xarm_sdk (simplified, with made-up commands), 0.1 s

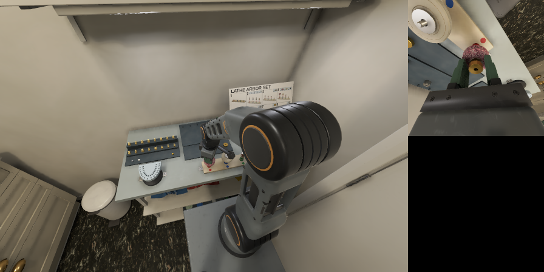R 364 32 98, 0 0 -100, -82 57 0, 34. Base. Camera 16 147 664, 65 -16 -75, -24 -97 0
arm.set_servo_cartesian([364.3, 31.7, 98.2, -179.9, -0.1, -124.7])
arm.set_gripper_position(303)
base.move(0.0, 0.0, 0.0)

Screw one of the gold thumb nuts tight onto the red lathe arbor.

arm.set_servo_cartesian([364.3, 31.7, 98.5, -179.9, -0.1, -96.5])
